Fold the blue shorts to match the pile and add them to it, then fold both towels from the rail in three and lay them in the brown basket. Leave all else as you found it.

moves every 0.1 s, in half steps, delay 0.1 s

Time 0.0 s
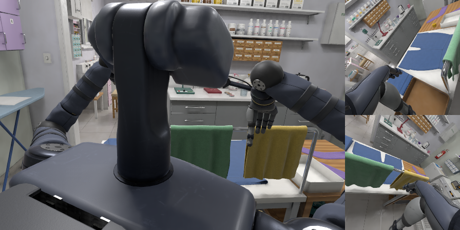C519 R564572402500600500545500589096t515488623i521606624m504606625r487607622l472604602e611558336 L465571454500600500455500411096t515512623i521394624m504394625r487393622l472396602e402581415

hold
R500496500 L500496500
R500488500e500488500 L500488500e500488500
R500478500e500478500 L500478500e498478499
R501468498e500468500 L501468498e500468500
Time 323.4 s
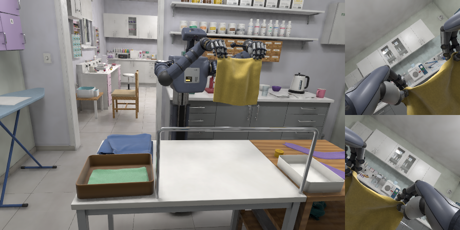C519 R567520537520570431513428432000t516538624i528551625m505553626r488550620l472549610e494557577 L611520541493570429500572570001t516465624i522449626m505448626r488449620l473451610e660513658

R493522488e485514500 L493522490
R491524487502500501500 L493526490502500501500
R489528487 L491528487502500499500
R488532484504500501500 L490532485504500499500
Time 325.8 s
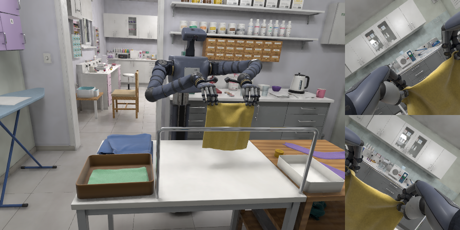C519 R554576507519581444515441420000t516538624i528551625m505553626r488550620l472549610e473584584 L599576512491581442499559581001t516465625i522449626m505449626r488449620l473451610e646537627

R495548480506500500500 L495546480504500499500
R496546484506500500500 L498546485506500502500
R498546491504500501500 L500548492
R500546500502500501500 L498548499502500499500
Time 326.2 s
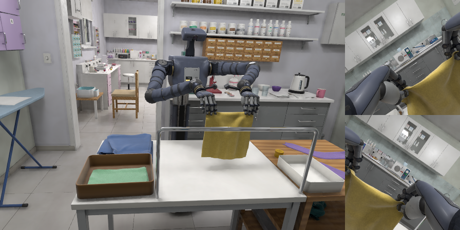C519 R553587503519583448515445418000t516538624i528551625m505553626r488550620l472549610e473587586 L598586508491583445499555583001t516465625i522449626m505449626r488449620l473451610e642542623

R499546512 L497546512
R497548524 L498544522
R496546530e493518510 L497546530e517532513
R497544532e482524518 L496544534
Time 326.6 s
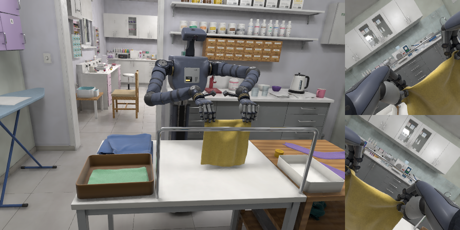C519 R553597506519583448515445418000t516538624i528551625m505553626r488550620l472549610e472592589 L597597511491583446500555584001t516465625i522449626m505449626r488449620l473451610e643550623

R496540536 L498542535
R495540538498500499500 L498540537498500501500
R495536538 L495538538
R497536541498500501500 L497536541498500499500
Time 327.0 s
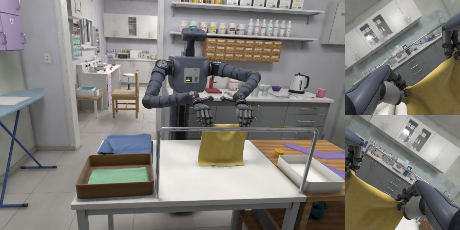C519 R552606514519583447515444418000t516538624i528551625m505553626r488550620l472549610e468598594 L597606518491583445499556583001t516465625i522449626m505449626r488449620l473451610e647557627

R496534543498500501500 L496534543496500499500
R496534543498500499500 L495534544e518528524
R496534543498500499500 L495534544498500501500e515524521
R496534543496500499500 L494534542498500501500
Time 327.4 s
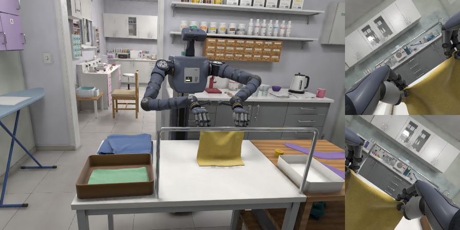C519 R551614523519582446515443419000t516538624i528551625m505553626r488550620l472549610e465604599 L596614528492581443499558582001t516465625i522449626m505449626r488449620l473451610e651564632

R496534543 L496536543498500499500
R496536543498500501500e485518525 L496536543496500499500
R496536543496500501500e485516525 L497536541496500499500
R495536540496500499500 L495536540496500499500
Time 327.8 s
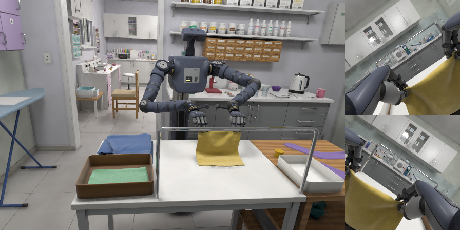C519 R550622533519580443515441421000t516538624i528551625m505553626r488550620l472549610e462609605 L595622537492580440499560580001t516465625i522449626m505449626r488449620l473451610e654571638

R495536540496500499500 L495536540496500499500
R497536541496500501500 L496536543496500501500
R497536541496500501500 L496536543496500501500e504526522
R496536543496500499500 L497536541496500501500
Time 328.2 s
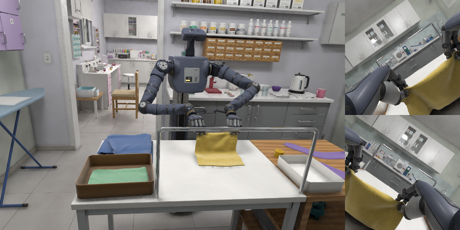C519 R549629542519578441514438423000t516538624i528551625m505553626r488550620l472549610e459613612 L594629546492578438499562578001t516465624i522449626m505449626r488449620l473451610e656578643

R496536543496500499500 L495538540496500499500
R495536540496500501500 L495538540496500499500
R495538538496500501500 L497536541496500501500
R497538539494500500500e492512527 L497536539496500501500e500522521
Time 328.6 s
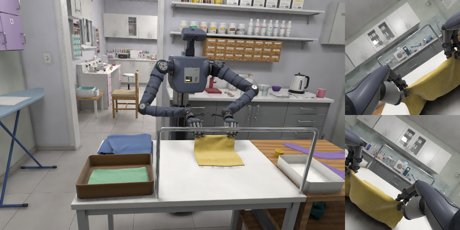C519 R548637551520576438514435425000t516538624i528551625m505553626r488550620l472549610e457617620 L593637555492576435500565576001t516465624i522449626m505449626r488449620l473451610e656584648

R497536539e493510525 L497538539494500498500
R496534536496500499500e493510525 L496536536494502498500
R497532532496500499500 L497532532496500499500
R496530528496500501500 L498530529496500499500
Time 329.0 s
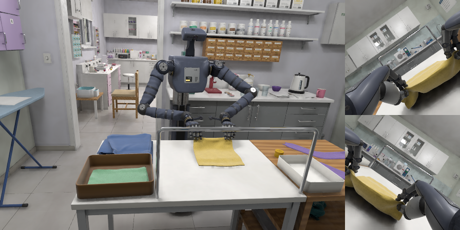C519 R548645559520574435514433427000t516538624i528551625m505553626r488550620l472549610e456620626 L593645563493573432500568573001t516465624i522449626m505449626r488449620l473451610e656589653

R497528526496500501500 L497526526496500501500
R498524522496500499500 L498524522
R499520518 L499520518498500499500
R499516516498500499500 L497516516
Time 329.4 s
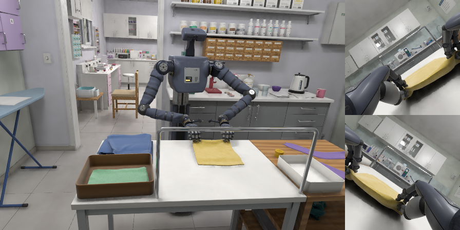C519 R547651564520572433514430429000t516539624i528551625m505554626r488550620l472549610e455622630 L592651568493572431500570572001t516465624i522449626m505449626r488449620l473451610e655593656

R498512514 L496514513498500499500
R499510510 L499510510
hold
hold
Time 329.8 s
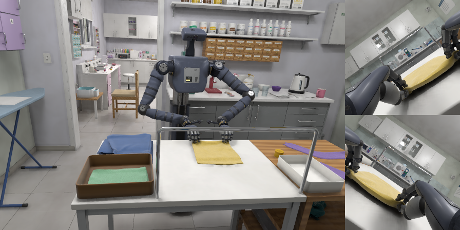C519 R547653566520571433514430430000t516539624i528551625m505554626r488550620l472549610e455623632 L592653571493571430500570571001t516465624i522449626m505449626r488449620l473451610e655596658

R500500500
R500500500498500499500
hold
hold
R499498502502500501500 L500498500502500501500t503469486i497518492m499510495
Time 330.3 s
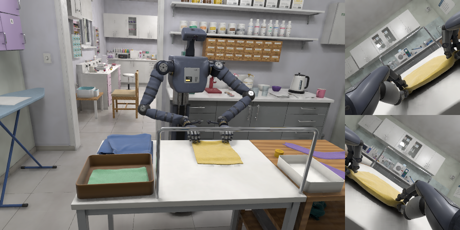C519 R547653566520571432513429431000t516539624i528551625m505554626r488550620l472549610e455623633 L592653571493571430500570571001t516465624i522449626m505449626r488449620l473451610e655596658

R499498502506500502500t501518492i493491496m500497497r500506501l499506501 L499498502504500501500t502479492i498509496m499503498r499495501l499495501
R499498502506500502500t499498499i494507500m499510499r499516502l498516501 L499498504504500501500t500499499i499492500m499490500r499485502l497483501
R499498502504500501500t499484501i495519500m499518500r500520502l499523500 L499498504506500502500t499514500i499482500m500484500r499481501l499475500
R499498502506500502500t501480501i497520499m500515499r500514501l501517499 L499498502506500500500t500517500i500480499m500479500r500486500l501478499
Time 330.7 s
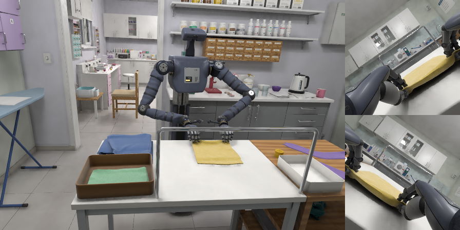C519 R547653567520573434514432428004t514538623i523556626m504559625r487560621l471559611e455623633 L592653571493573432500568573006t515465624i521444626m504443626r487440622l471441611e655595658

R499498502506498500500t501481501i497518499m500512500r500510500 L499498502504500499500t500517500i500483499m500486499r500490500l502489499
R499498502506498500500t500492501i499507500m500505500l502506499 L499498502504500501500t500506500i500492500m500493500l501496499
R499498502t500498500m500502500 L499498502506500502500i500498500r500496500e504488493
R501498502504500501500t500501500 L499498502506500500500i500501500
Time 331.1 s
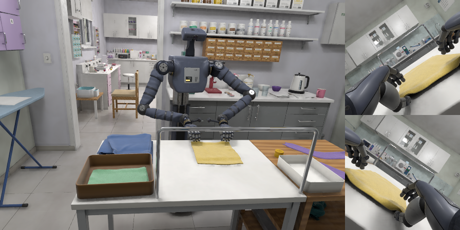C519 R547653567520576438515435425040t515519624i521575625m504574625r487573622l472574609e454622632 L592653572492575435500566576040t515481624i521425625m504427625r487427622l472425609e656594658

R501498502506500502500l500501500 L499498502506500500500t500499500
R499496502506500500500t500501500
R499498502506500500500 L501498502504500501500
R499500502 L499498502
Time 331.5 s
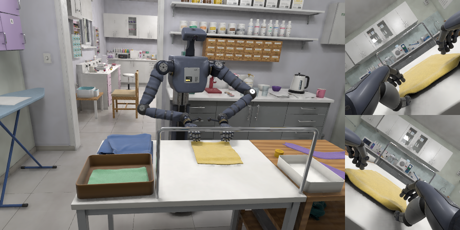C519 R547653568520578440515438423039t515520624i521574625m504573625r487573622l473576609e454622632 L592653572492577437500563578038t515480624i521427625m504426626r487426621l472424609e657592657

hold
hold
hold
R499494510502502501500 L499496510506500500500
R498488520506502502500 L501488519510500501500
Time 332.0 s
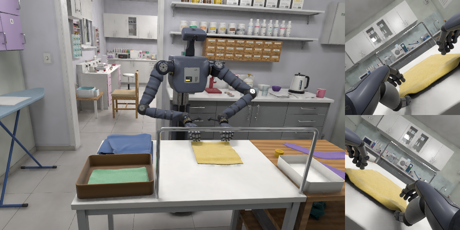C519 R547653568520579442515439422038t515520624i521574625m504573625r487573622l473576609e454622632 L592652572492578438499562579038t515480624i521427625m504426626r487426621l472424609e657592657

R498478520512502501500e495496494 L501476519512500501500
R499466510515502500500e496494484 L499466512514500502500
R500446494516500501500 L499448496516500501500
R501436482518500503500 L501436482518500501500
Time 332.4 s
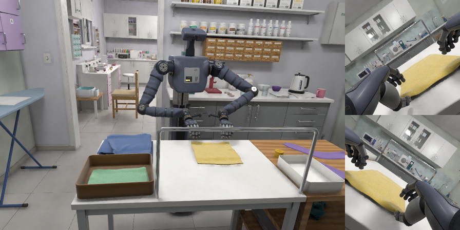C519 R547648572519583448514445418038t515520624i521574625m504573625r487573622l473576609e454621631 L592648576491583446499555584038t515480624i521427625m504427626r487426621l472424609e660587658

R501444473516500503500 L502442471518502501500e512444472
R503460468516500503500 L503460468516502503500e503452468
R503476459516500503500 L503478459514500502500
R506488452515500500500 L504490451515500500500
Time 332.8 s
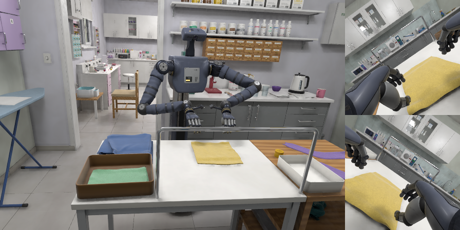C519 R547637567517589459515456411038t515520624i521574625m504573625r487573622l473576609e456619623 L592637571490590457499543590038t515480624i521427625m504427626r487426621l472424609e663577653

R507494442515500500500e514480460 L507494442515500500500
R506496435514500502500e517478455 L506494435514500502500
R505496431514500502500e521478456 L508496429514500502500
R506496429515500500500 L508498428514500502500
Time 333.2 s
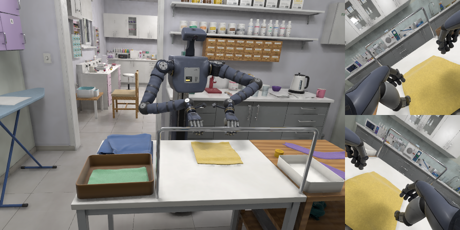C519 R548635555516594469515467407038t515520624i521574625m504573625r487573622l473576609e460615615 L593635559489594467499533594038t515480624i521427625m504427626r487426621l472424609e659571644

R507496427515500500500 L506496429515500500500
R505498431514500502500 L505498431515500500500e460464445
R506500435512500501500 L506500435512498501500e460466451
R505504439510500501500 L507504440512498501500
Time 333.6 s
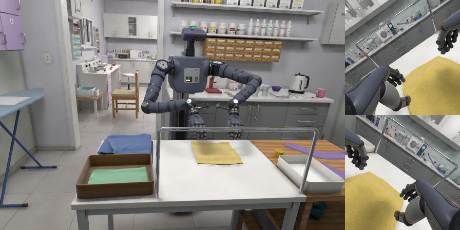C519 R550635540515597480516478404038t515520624i521574625m504573625r487573622l473576609e465610606 L594635544488597478499522598038t515480624i521427625m504427626r487426621l472424609e652563632

R506512443510500501500 L506512443512500501500
R506520443510500501500 L506520443510500501500
R504528443510500501500 L505528445510500501500
R503532445510500501500 L505532445512500501500
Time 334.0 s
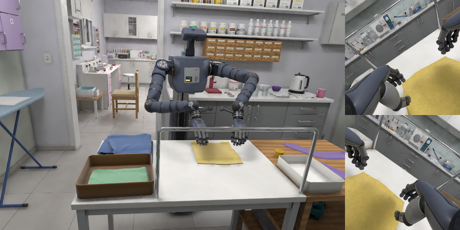C519 R551637527514598489516486402038t515520624i521574625m504573625r487573622l473576609e472606600 L596638531487598487498513599038t515480624i521427625m504427626r487426621l472424609e641560623

R504532451510500501500 L506532450510498501500
R504530457508500500500 L505530456508498500500
R503524468506500500500 L503526468506500500500
R502516480 L502518478
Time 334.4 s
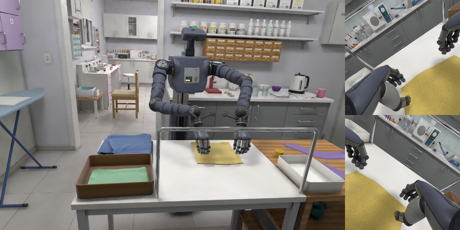C519 R552645516514599497516495401038t515520624i521574625m504573625r487573622l473576609e480603595 L597645520486599495497505600038t515480624i521427625m504427626r487426621l472424609e628565616

R501508490
R501502498500502500500 L501502498500500500500
hold
R499498502500500500500 L500500500
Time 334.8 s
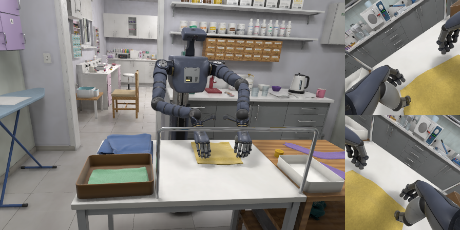C519 R552647513514599499516496401038t515520624i521574625m504573625r487573622l473576609e483602594 L597647517486599497498503600038t515480624i521427625m504427626r487426621l472424609e623569615

R500500500
R500502500t500498500i500501500m500502500r500502500l500501500 L500500500t500501500i500499500m500499500r500499500l500498500
R499510504500504500500 L499508502500496500500
R498520508502506501500m500501500 L499518502502494501500
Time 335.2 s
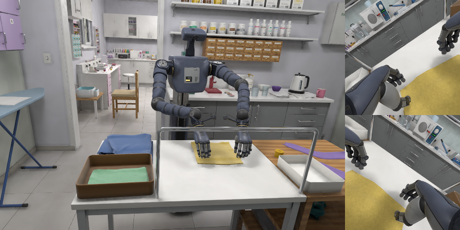C519 R552647513514599499516496401038t515520624i521574625m504574625r487574622l473576609e483602594 L597647517486599497498503600038t515480624i521427625m504426626r487426621l472424609e623569615

R498524508504508501500l500501500 L499524502504494499500i500499500
R496524507504508501500 L499522502502494499500
R496524507502508499500e499504504 L498522501502494501500
R496522507502508501500 L497522503502494501500
